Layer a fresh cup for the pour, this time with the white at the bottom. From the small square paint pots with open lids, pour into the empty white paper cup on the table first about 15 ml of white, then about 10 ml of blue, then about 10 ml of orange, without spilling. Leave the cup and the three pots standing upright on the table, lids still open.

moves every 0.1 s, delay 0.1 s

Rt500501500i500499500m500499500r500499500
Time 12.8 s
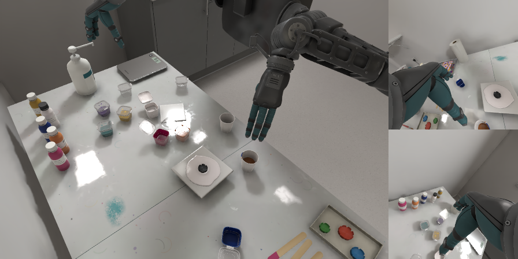C547 R433599429503600494410505544096t515488623i521606624m504606625r487607622e474556510 L541622370492600496533507594096t515512623i521394624m504394625r487393622e640606394

R501505503499498500500t500512501i500488501m500488500r500488500
R502512507497495500500t500512501i500486501
R503521512494492500500t500514501i500487500m500488500r500489500e475496533
R505529516491489500500t500503500i500499500m500499500r500494500e464503543
R506533518490487501500t500514501i500494501m500496500r500493500e464507547
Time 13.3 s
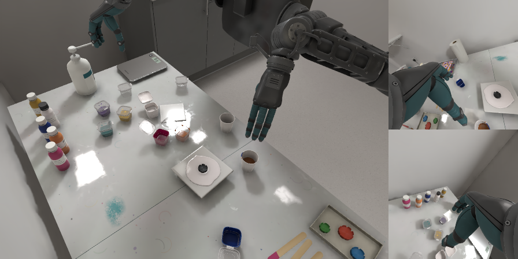C547 R434608433503599486406508533074t515503625i521590625m504593625r488592622e464554523 L541622370492600496533507594096t515512623i521394624m504394625r487393622e640606394

R506535519490487501500t500503500i500497500m500495500
R507536519490487500500m500495500
R507536519490486500500t500504500i500498500
R506536519490486500500t501522498i500490500m500494500
R506536520490486500500t500506500i500496500m500497500
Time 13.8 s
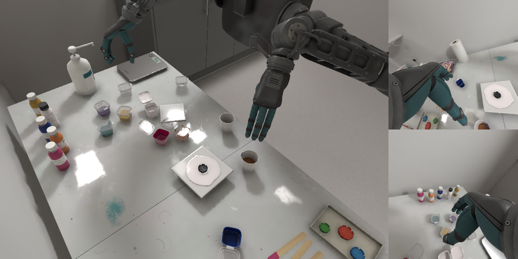C547 R438627443508595469401510506056t515515625i521584626m504587625r488588622e451560546 L541622370492600496533507594096t515512623i521394624m504394625r487393622e640606394

R506536520490487500500t500492500i500503500m500500499
R506537519490487500500m500502500e487520535
R506537518490486500500
R506536519489486500500e487535538
R505536519489487500500e487545541
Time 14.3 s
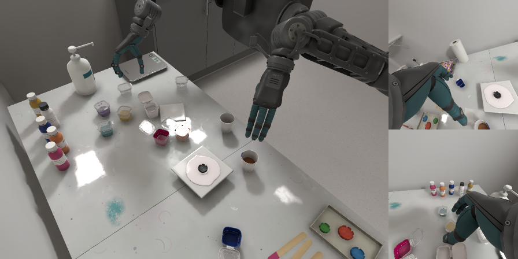C547 R442646453518587454403509478065t515507625i521587626m504587625r488588622e443573566 L541622370492600496533507594096t515512623i521394624m504394625r487393622e640606394

R505537519490487501500e491549539
R505536518490486501500e497546538
R505535518490486500500e502545537
R504531516491489500500e505541531
R503524513493492501500e506532523
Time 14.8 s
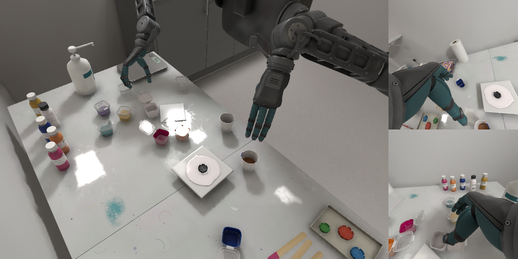C547 R445665462530578445411502454065t515507625i521587626m504587625r488588622e441598586 L541622370492600496533507594096t515512623i521394624m504394625r487393622e640606394

R502514507496495500500e504518514
R500505503498498500500
hold
R500500500
hold
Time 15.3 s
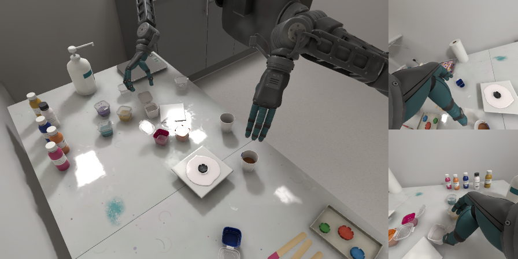C547 R446668464533575443413500450065t515507625i521587626m504587625r488588622e443603590 L541622370492600496533507594096t515512623i521394624m504394625r487393622e640606394

R502504497500499500500
R505510493
R508518488500498500500e495514487
R510524484500498500500e494519482
R512526482e494520478
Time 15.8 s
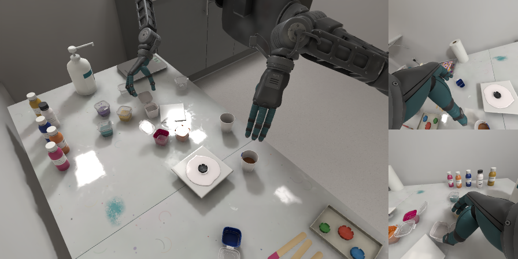C547 R449676460534576444415500447065t515507625i521587626m504587625r488588622e441608584 L541622370492600495533507594096t515512623i521394624m504394625r487393622e640606394

R511524482e495519479
R510522484500500500500e499526483
R509519486e503532489
R507515489e504528494
R504511493e504521497
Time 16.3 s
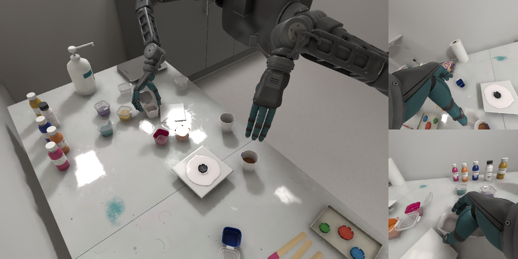C547 R454687452535576444415500447065t515507625i521587626m504587625r488588622e441622576 L541622370492600496533507594096t515512623i521394624m504394625r487393622e640606394

R502505497500500500500e503513499
R500502499
hold
hold
Rm500499500r500499500
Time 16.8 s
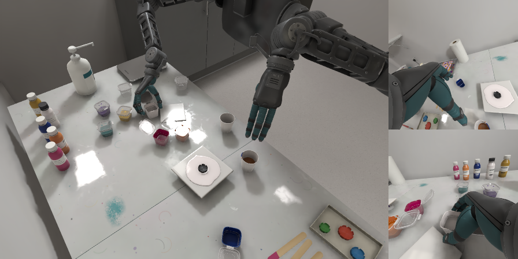C547 R455688451535576444415500447065t515507625i521587626m504587625r488588622e441625575 L541622370492600495533507594096t515512623i521394624m504394625r487393622e640606394

Rt500503500i500497500m500495500r500495500
hold
Ri500497500m500495500r500495500
Rt500503500i500496500m500495500r500495500
Rm500495500r500495500
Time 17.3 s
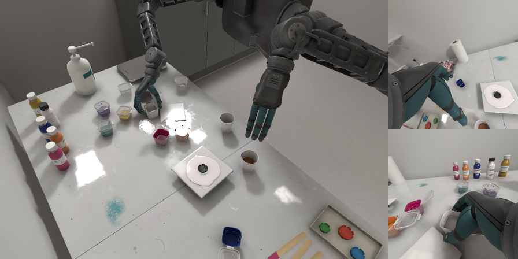C547 R455688451535576444415500447057t515510625i521583626m504581625r488581622e441625575 L541622370492600496533507594096t515512623i521394624m504394625r487393622e640606394

Rt500503500i500496500m500495500r500495500
Rt500504500i500495500m500495500r500495500
Ri500495500m500495500r500495500
Rt500504500i500494500m500495500r500495500
Rt500499500i500494500m500500499r500495500
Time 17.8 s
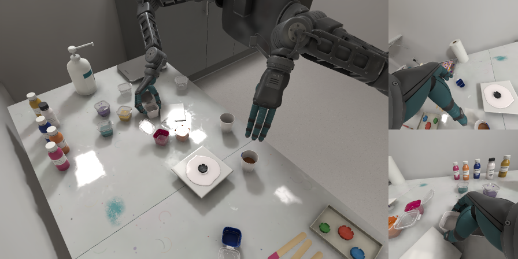C547 R455688451535576444415500447047t515513625i521576626m504574626r488573622e441625575 L541622370492600496533507594096t515512623i521394624m504394625r487393622e640606394

Rt500501499i500498499m500499499r500496500
Rt500507499i500498499m500498499r500497500
Rt500510499i500497499m500497500
hold
Ri500496500r500498499
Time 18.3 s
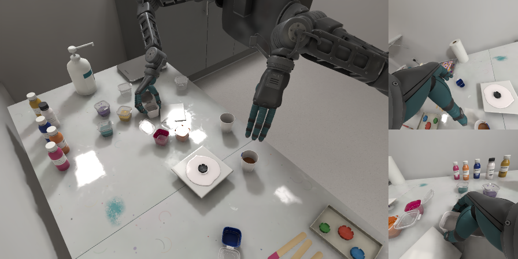C547 R455688451535576444415500447046t515513624i521575625m504574625r488569622e441625575 L541622370492600496533507594096t515512623i521394624m504394625r487393622e640606394

Rm500497499
hold
hold
R501492500
R502484499500499500500
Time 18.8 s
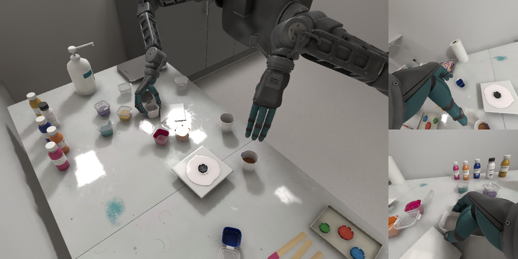C547 R455687451535576444415500447046t515513624i521574626m504573625r487569621e441624576 L541622370492600496533507594096t515512623i521394624m504394625r487393622e640606394

R506473498500498500500
R513466496500496500500
R523466493501492501500i500496499r500499500
R532472490501489501500
R540483488502487502500
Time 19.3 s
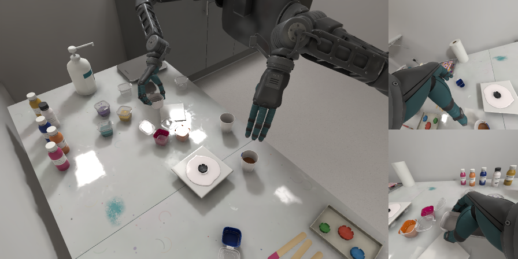C547 R465671448540576449422500438046t515513624i521574625m504573625r487569621e439617573 L541622370492600496533507594096t515512623i521394624m504394625r487393622e640606394

R546492486502485502500e495491473
R549496485502484502500
R549497485503484503500
R549498485503485503500
R549497485503485503500
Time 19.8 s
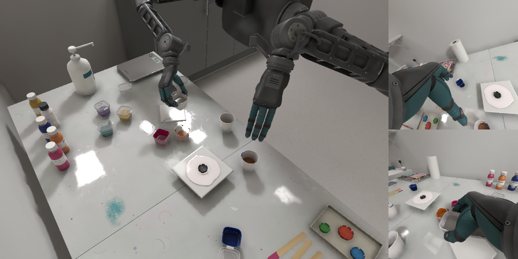C547 R491669441548581466442500418046t515513624i521574625m504573625r487569621e437613556 L541622370492600496533507594096t515512623i521394624m504394625r487393622e640606394

R546497486504486505500
R542497487504487507500e506485455
R537498489505490510500
R532498490506492513500
R530498490507493514500
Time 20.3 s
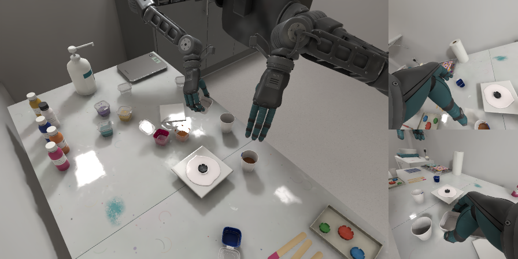C547 R513668436540590483462500408046t515513624i521574625m504573625r487569621e441606532 L541622370492600495533507594096t515512623i521394624m504394625r487393622e640606394

R528498491506494514500
R523499494505496511500
R517500496504497508500
R509499498502498505500
hold
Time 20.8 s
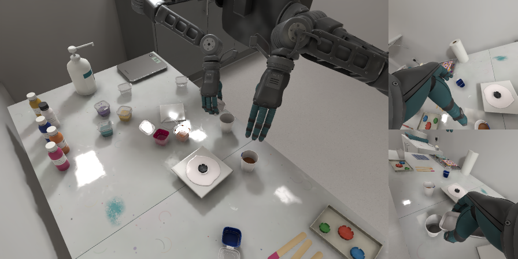C547 R523668433523597493469501405046t515513624i521574625m504573625r487569621e450599516 L541622370492600495533507594096t515512623i521394624m504394625r487393622e640606394

hold
R499500500
hold
hold
hold
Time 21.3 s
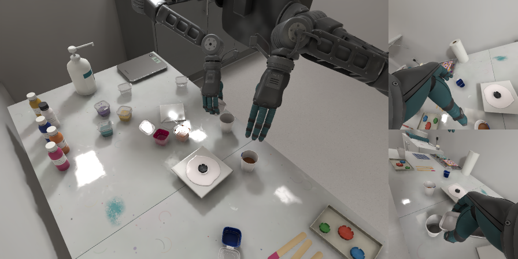C547 R523668433523597493469501405046t515513624i521574625m504573625r487569621e449599516 L541622370492600496533507594096t515512623i521394624m504394625r487393622e640606394

hold
hold
hold
hold
hold
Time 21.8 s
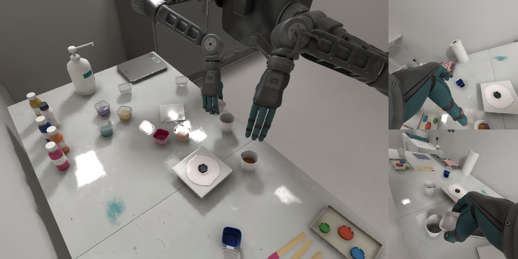C547 R523668433523597493469501405046t515513624i521574625m504573625r487569621e449599516 L541622370492600496533507594096t515512623i521394624m504394625r487393622e640606394

R505499497501500503500
R509498494503500507500
R511498493504500510500
R509499494505500513500
R505500497505500514500
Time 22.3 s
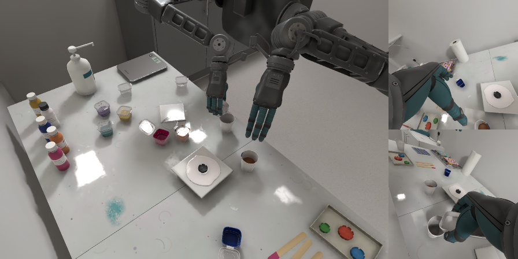C547 R526667431509600499469502405046t515513624i521574625m504573625r487569621e457595506 L541622370492600495533507594096t515512623i521394624m504394625r487393622e640606394

R503501499504500512500e516495483
R502502500503500510500e512505487
R502503500503500509500e511508488
R502502499503500507500e508507491
R502501499503500506500e509506491
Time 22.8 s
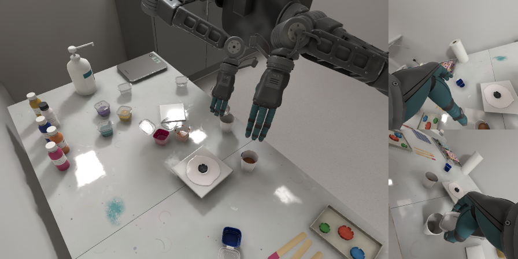C547 R527668431490599505468502405046t515513624i521574625m504573625r487569621e464596499 L541622370492600495533507594096t515512623i521394624m504394625r487393622e640606394

R501502500502500507500e508506492
R501502499502500507500e507506493
R502502499503500507500e510507491
R502501499503500507500e509507492
R502501499502500507500e508506493
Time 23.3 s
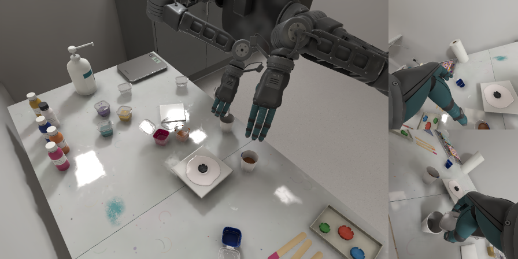C547 R527669430478597510468502405046t515513624i521574625m504573625r487569621e469599495 L541622370492600495533507594096t515512623i521394624m504394625r487393622e640606394

R501501500502500507500e509506493
R502501500502500506500e509507493
R502501499502500506500e507509494
R502501499502500505500
R501502500502500504500e506508496
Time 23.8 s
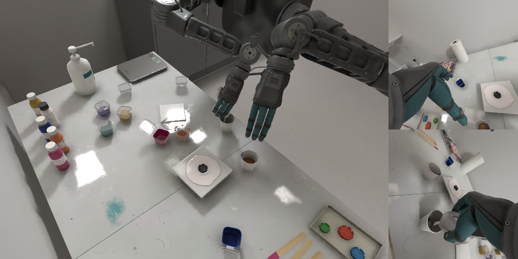C547 R527670430467593513468502405046t515513624i521574625m504573625r487569621e473603491 L541622370492600496533507594096t515512623i521394624m504394625r487393622e640606394

hold
hold
hold
hold
hold
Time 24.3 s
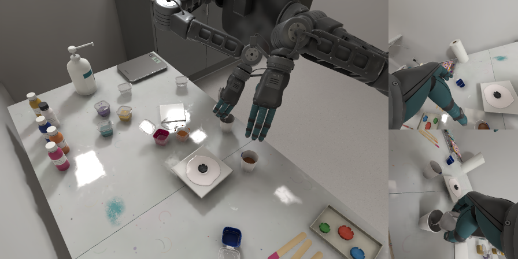C547 R527670430465593514468502405046t515513624i521574625m504573625r487569621e474604491 L541622370492600496533507594096t515512623i521394624m504394625r487393622e640606394

hold
hold
hold
hold
hold
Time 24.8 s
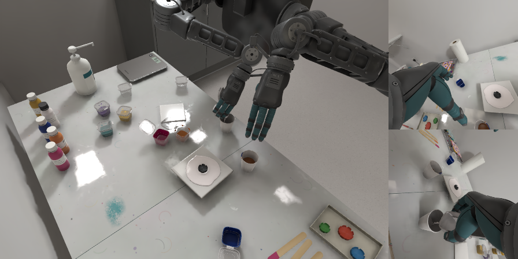C547 R527670430465593514468502405046t515513624i521574625m504573625r487569621e474604491 L541622370492600496533507594096t515512623i521394624m504394625r487393622e640606394

hold
hold
hold
R499499500499500496500e493505505
R498498501497500492500e487513510
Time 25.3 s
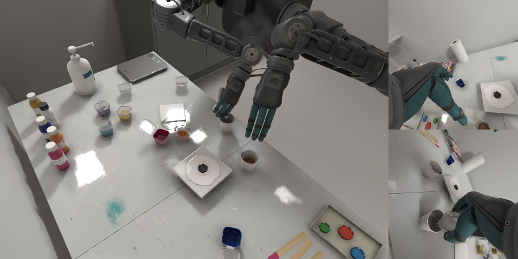C547 R527670430467594513468502405046t515513624i521574625m504573625r487569621e473605492 L541622370492600496533507594096t515512623i521394624m504394625r487393622e640606394

R496497502496500489500e481521516
R496496501495500486500e478527521
R496496501494500484500e476525525
R496496502493500483500e478517525
R496496501494500483500
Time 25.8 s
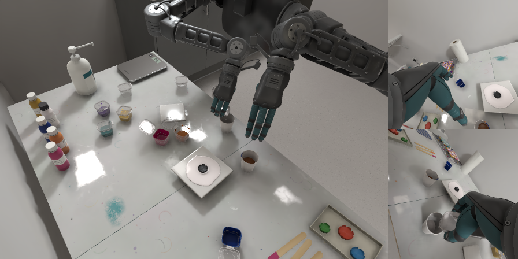C547 R527668431493600504468501405046t515513624i521574625m504573625r487569621e461617503 L541622370492600496533507594096t515512623i521394624m504394625r487393622e640606394

R497497501494500483500
R499498500494500483500
R500500500494500484500
R501500500494500484500
R501500500494500485500
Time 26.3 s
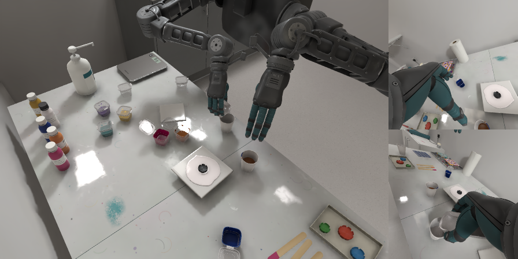C547 R527667430524597493469501405046t515513624i521574625m504573625r487569621e453625516 L541622370492600496533507594096t515512623i521394624m504394625r487393622e640606394

R501501500495500488500
R500501500497500491500
R499501499498500493500
R499501500498500495500
R499501500498500496500
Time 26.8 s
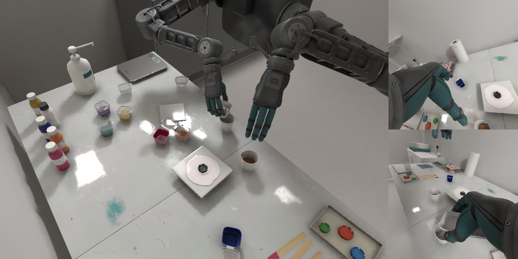C547 R528667430540591488469501405046t515513624i521574625m504573625r487569621e450630523 L541622370492600496533507594096t515512623i521394624m504394625r487393622e640606394

R498501501498500495500
R492501503498501495500
R484501506498503495500
R471501511498505495500
R459501515498508495500e489505542
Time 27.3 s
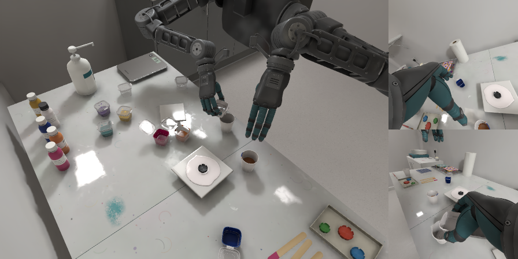C547 R521668432548586482465500406046t515513624i521574625m504573625r487569621e447633534 L541622370492600496533507594096t515512623i521394624m504394625r487393622e640606394

R452501517498510495500e491508548
R450502517498511496500e493506548
R450503517497512496500e495501546
R450503516497514497500
R450502516497516497500
